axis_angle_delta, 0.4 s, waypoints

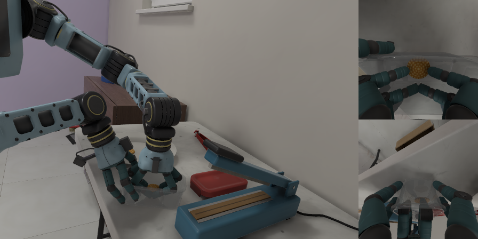R 473 92 31, 49 15 -86, -31 95 -1, 57, tips 19 -37 131, 19 35 131, -19 49 131, -19 -49 131. L 529 101 16, 0 0 -100, 96 27 0, 28, tips 19 23 108, 19 -22 109, -19 -5 110, -19 6 110. Camera 682 -400 387, -21 93 -30, 96 26 14

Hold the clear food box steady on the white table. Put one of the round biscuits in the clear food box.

right position: 0.0 0.0 0.0; gripper: 5.7; thumb: 0.0 0.0 0.0; index: 0.0 0.0 0.0; middle: 0.0 -1.1 0.1; ring: 0.0 1.1 0.1
left position: -0.1 0.0 -1.5; rotation: -0.33 -0.93 -0.15 0.1; gripper: 2.6; thumb: 0.0 -0.1 0.0; index: 0.0 0.2 -0.2; middle: 0.0 0.5 -0.3; ring: 0.0 -0.5 -0.3
